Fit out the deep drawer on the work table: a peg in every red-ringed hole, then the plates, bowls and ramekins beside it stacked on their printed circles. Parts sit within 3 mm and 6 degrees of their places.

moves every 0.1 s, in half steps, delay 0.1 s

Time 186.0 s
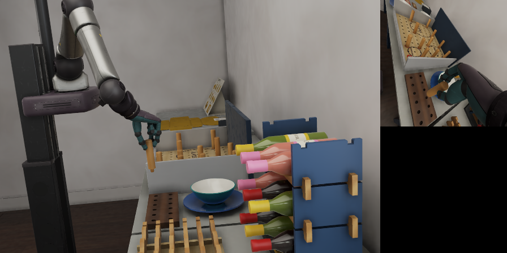C511 R457578585506600507565490576017t515529624i525560626m506561625r490541557l478542551e408459600

R498488649500472500500t502511497i498492497m500497499r500501499
R498496649500470500500r500502499e514464541
R498502649500470500500
R496510647500470500500
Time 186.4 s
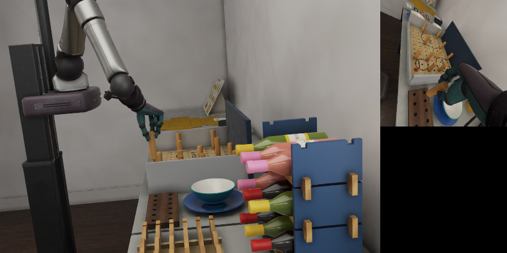C511 R457577608505600508552491585018t515528624i525560626m506562625r490543556l478542551e410452607

R496518647501472501500
R498530643501472501500e535506519
R497546637501474499500
R495570619501476499500
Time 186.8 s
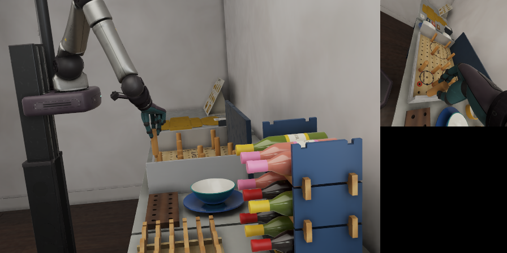C511 R457583634504600509536490593018t515528624i525560626m506562625r490543556l478542551e415452611

R496590598501482499500t503513497
R496604565500488500500t503515496i498491497m500496498
R497608535i498490497m500495498e545600457
R498598514e531592458
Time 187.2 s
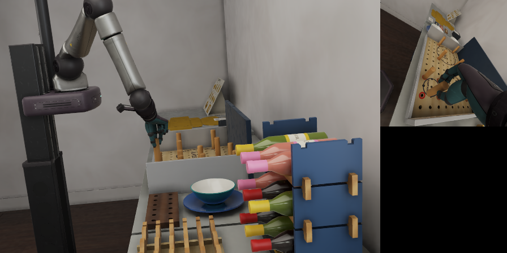C511 R457600645503600509530490595017t515529624i525561626m506561625r490543556l478542551e425465607

R497580503e520578464
R497550500e512550478
Re505526489
hold
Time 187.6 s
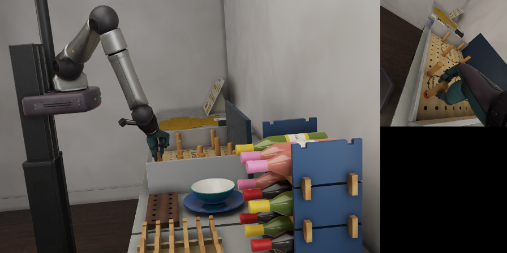C511 R457608645503600509529490595017t515529624i525561626m506561625r490543556l478542551e427475602

hold
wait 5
R497500503
R499502504
R499506504
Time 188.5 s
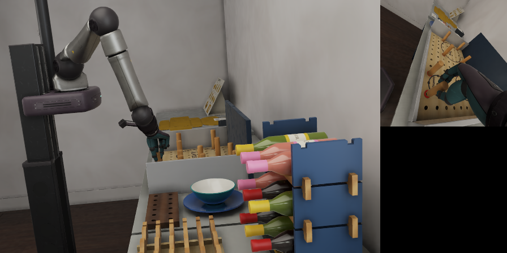C511 R457608645503600509530490595017t515529624i525561626m506561625r490543556l478542551e427475602

R497508503
R499512501
R497512500
R497510500
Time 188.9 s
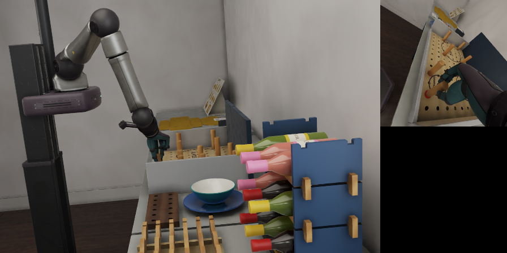C511 R457610645503600509530490595017t515529624i525561626m506561625r490543556l478542551e428477601

hold
R499502501
R499502501
Ri497489496m500496499
hold
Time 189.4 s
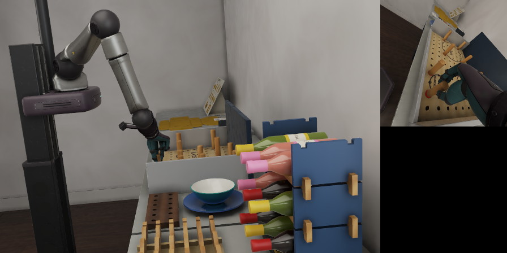C511 R457611645503600509530490595017t515529624i524560626m506561625r490543556l478542551e428478601

hold
Rt501508498i499494498m500498499
R497500500t501500500i501500500m500500499
R497498500t500498500i500502500m500502500
R497494500t500496500i500504500m500504500
R496480499t500496500i500504500m500505500
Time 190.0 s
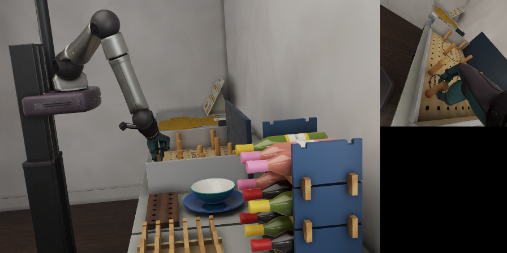C511 R457610645503600509530490595022t515526624i525563626m506564625r490543556l478542551e428478601

R496462499i500503500
R496448499t500501500i500505500r500498504l501498502
R497444500i499503500l501498503
R497458503r500498507l501498506
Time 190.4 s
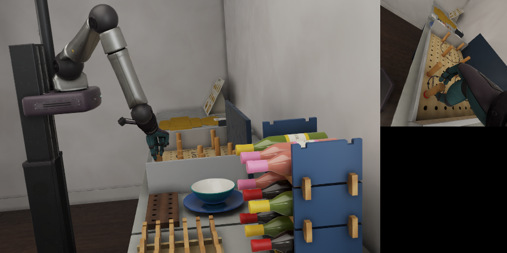C511 R456603645503600509530490595028t515525624i524568626m506567625r490541559l479540554e426471604

R499476501m500501501r500500504l500499505
Rr500500504
Rl500500502
Rr500500502l500500502
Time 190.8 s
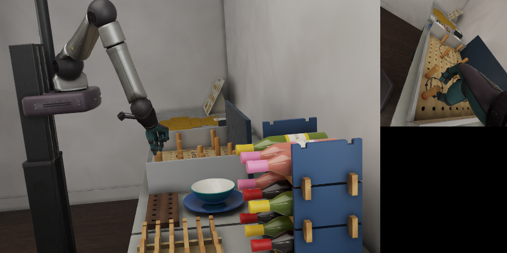C511 R456601645503600509530490595028t515526624i524568626m506568626r490541565l478539559e426468605

hold
Rt500505500i500493500m500494500r500499502
R497500500496500502500e499498501
R497502500493500502500t500505500i500493499m500494499
R497502500492500503500t500504500i500493499m500494499
R499504499492500503500t500504500i500494500m500495500
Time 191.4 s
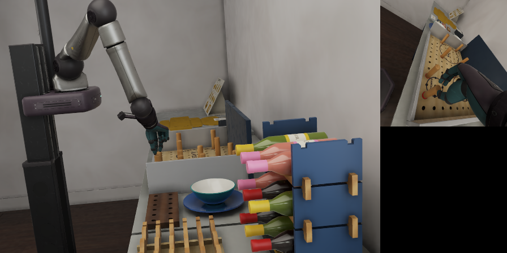C511 R456601645502600507530493595014t515531624i524560625m506561625r490540566l478539560e426468606

R497504497492500503500t500504500i500495500m500496500
R496508499t500504500i500495500m500495500
R497514500t500504500i500494500m500495500
R499522501t500505500m500495500
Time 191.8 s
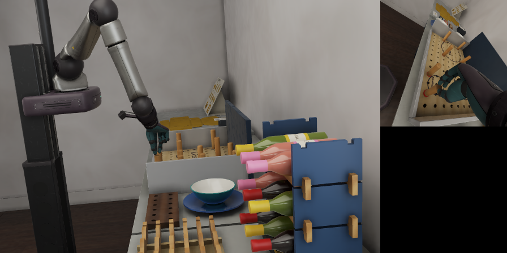C511 R456602644501600503530497595005t515535624i524554626m506556625r490540566l478539560e427467607

R504526504t500505500m500496500
R504530504t500505500
R502538504t500502499i499497499m500502501
R500538503t501506497i499495498m500500499r500500498l501500499
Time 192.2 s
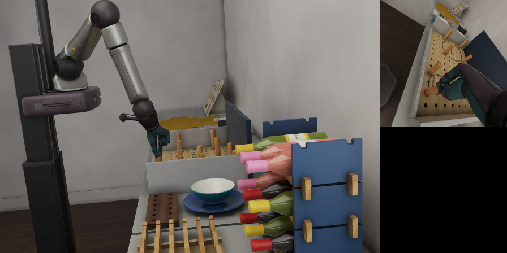C511 R457606645501600503530497595000t515540625i524551626m506550624r490540566l478539560e429471606

R500532500r500500497l501500497
Rm500499500
Rm500500501r500500497
Rt501505499l500501498
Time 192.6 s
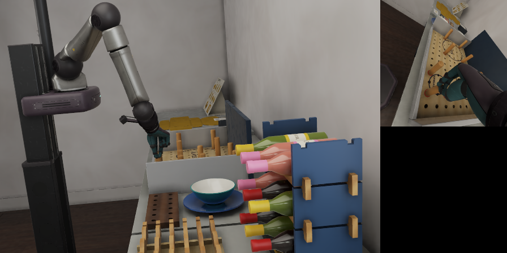C511 R456606645501600503530497595000t514540623i525551626m506550623r490540562l479539557e429472606

hold
Rr499501499
hold
R501524499
R500498497t501501500i499499499m500504502r500500501l500500501
R501466499t501494501i500506500m500511502r500500502l500499502e486466512
R501440499500500500500t501488501i499509499m500514502r500499503l500499504e479442522
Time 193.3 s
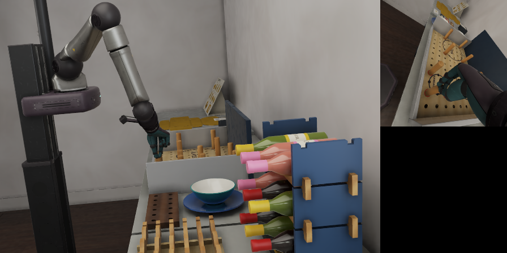C511 R457606645501600502530497595000t515541623i525551626m506551623r490541562l478540556e429470607

R499416501t500488501i499513500m500512501r500499503l501499503e471424533
R496398502i499510500r500500502e465408546
R496384502r500500502e455398559
R496374502e447394571
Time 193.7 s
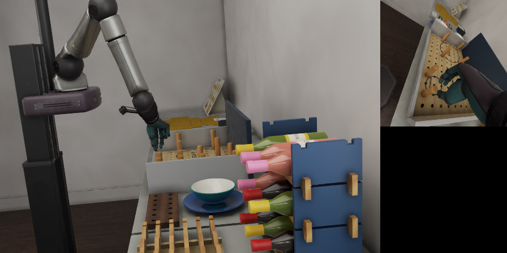C511 R457590645501600502530497595022t515528624i524565625m506565625r490540565l479539559e423456614

R496372502e442400574
R497388503e446418567
R497412503e455440554
R496446502
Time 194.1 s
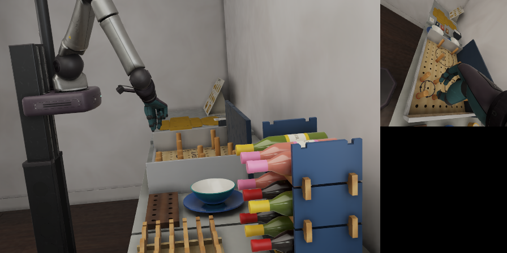C511 R457573645501600502530497595022t515528624i524565625m506565625r490540566l479539559e414442625

R497472500
hold
hold
hold
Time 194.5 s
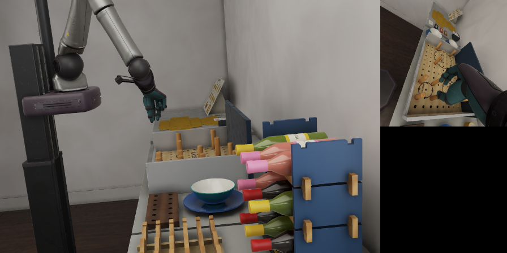C511 R457568645501600503530497595022t515528624i524565625m506565625r490540566l479539559e412440627

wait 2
Re496504504
R497498500e490506510
Re485510516
Re481512520
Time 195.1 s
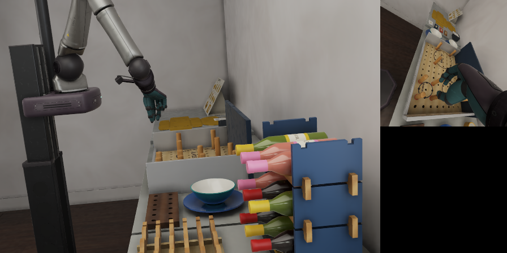C511 R457568645501600503530497595022t515528624i524565625m506565625r490540566l479539559e411440628

Re478516523
Re475520526
Re471522528
Re468526531
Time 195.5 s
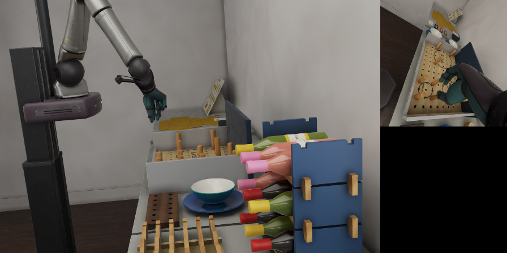C511 R457568645501600503530497595022t515528624i524565625m506565625r490540566l479539559e407443632

Re467530532
Re466532534
Re466534534
Re467536532
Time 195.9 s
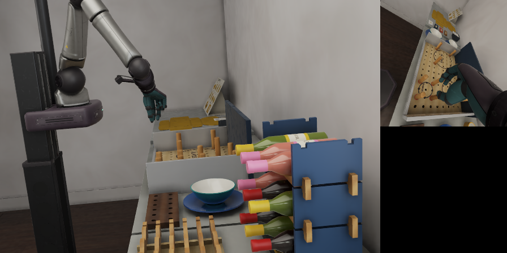C511 R457568645501600503530497595022t515528624i524565625m506565625r490540566l479539559e402448637

Re468538531
Re468538528
Re470538526
Re474536525
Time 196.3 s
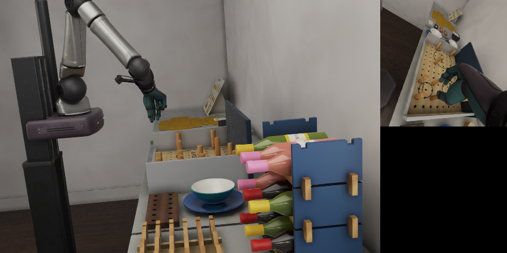C511 R457568645501600503530497595022t515528624i524565625m506565625r490540566l479539559e396454642

R499500499e478532521
Re484528518
Re488522513
hold
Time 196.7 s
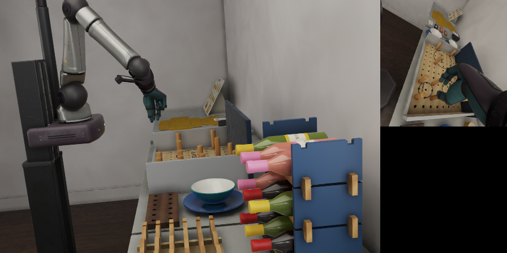C511 R457568645501600503530497595022t515528624i524565625m506565625r490540566l479539559e393459645

R499502501
hold
hold
hold
hold
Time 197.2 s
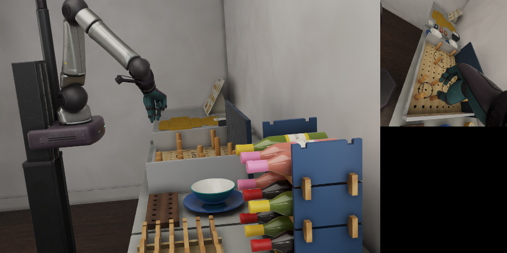C511 R457568645501600503530497595022t515528624i524565625m506565625r490540566l479539559e393460646

R500500500
R507500504500502497500
R520502511501506493500e497506497
R539502520501510487500e497506492
R558504529504516481500e498508487
R575500537503524476500e499506483
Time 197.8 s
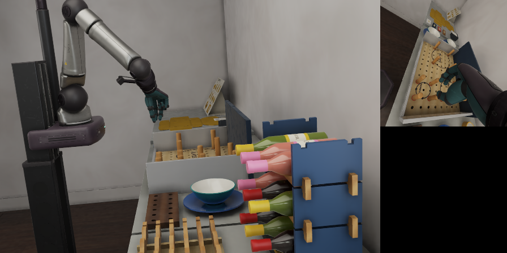C511 R461569647505600503533495594022t515528624i524565625m506565625r490540566l479539559e393460645

R588498544506530473500e501506479
R595492548506538470500e499506475
R598486548508544471500e499506472
R595482548508550474500e496508469
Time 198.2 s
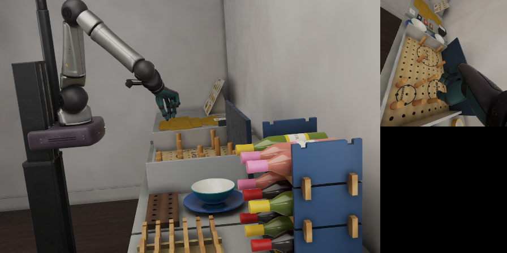C511 R476568654520598504547487587022t515528624i524565625m506565625r490540566l479539559e393461641

R586478542511556480500e495510465
R571478539511560485500e492510462
R552478532511564494500e490510461
R531482529511564502500e487512458
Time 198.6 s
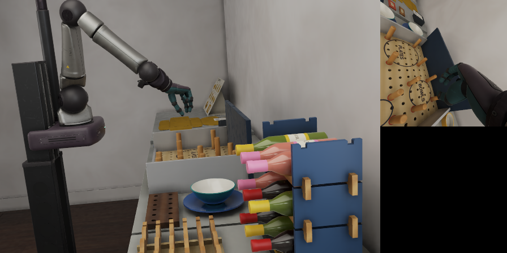C511 R490565661531595501569477568022t515528624i524565625m506565625r490540566l479539559e392463635

R506488525512562511500e484512458
R489490520510558518500e484516455
R479488513511554521500e484518452
R469486509509548525500e484520450
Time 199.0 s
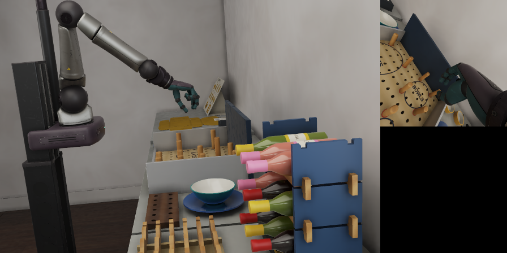C511 R492563665525597497589478539022t515528624i524565625m506565625r490540566l479539559e390465628

R463482507509542525500e484520452
R458482507508536524500e484520455
R456482506506530522500e484520458
R456482506505524521500e486518465
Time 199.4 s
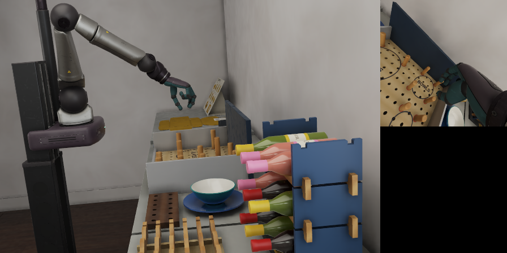C511 R486561666511599498598490516022t515528624i524565625m506565625r490540566l479539559e387468621

R462484505505518518500e489514471
R470486505503512514500e492510479
R480492503503508508500e495508487
Re498504493
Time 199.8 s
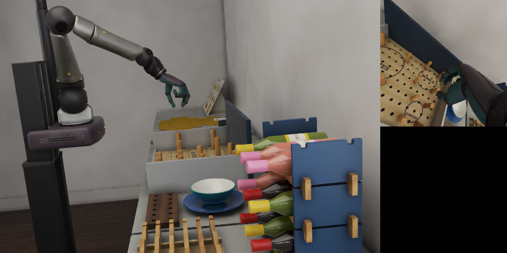C511 R480559667501600500600499505022t515528624i524565625m506565625r490540566l479539559e386470617

R494498500
hold
hold
hold
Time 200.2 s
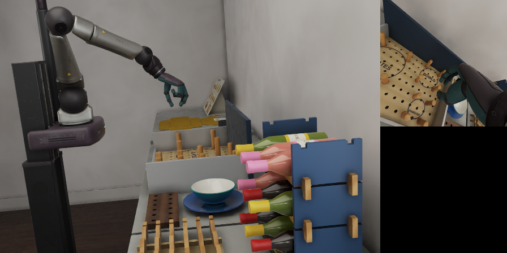C511 R479558667500600500600500505022t515528624i524565625m506565625r490540566l479539559e386470617

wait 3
R499500524499504504500
R500500552499508510500
R503500590499514516500e566480559
R505500617499518518500e586486569
R504498633502520521500e601494573
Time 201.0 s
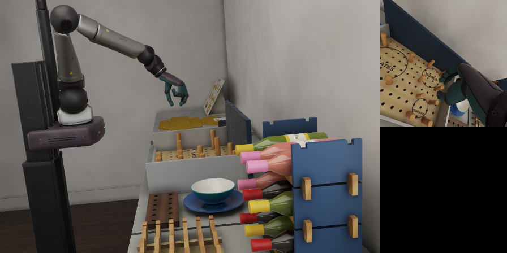C511 R480559679493600500600507498022t515528624i524565625m506565625r490540566l479539559e394468624

R505498641501522523500e610506573
R503498643502522524500e616518573
R503500646502522524500e618528575
R503500646504522523500e614536580
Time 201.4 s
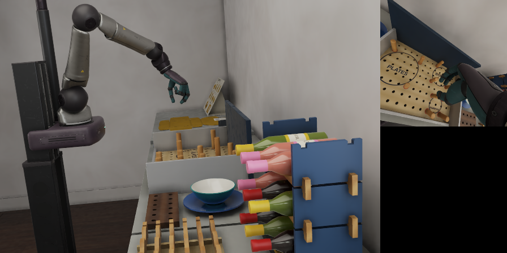C511 R480559699481598502597519487022t515528624i524565625m506565625r490540566l479539559e412470636

R502500644505522524500e609542586
R502502644505522524500e602548590
R502502641506522522500e594554596
R502502641506522522500e585558602
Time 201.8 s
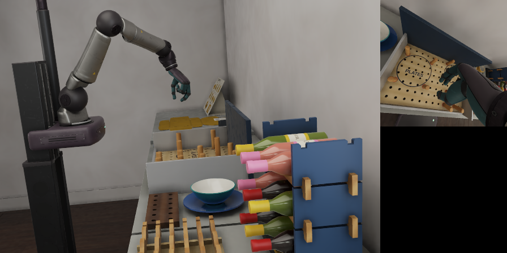C511 R481559725468594509591534475022t515528624i524565625m506565625r490540566l479539559e429477650

R502502641508522524500e576560606
R502502641509524522500e566564611
R503508640509524522500e556568613
R502516639511522521500e548574616
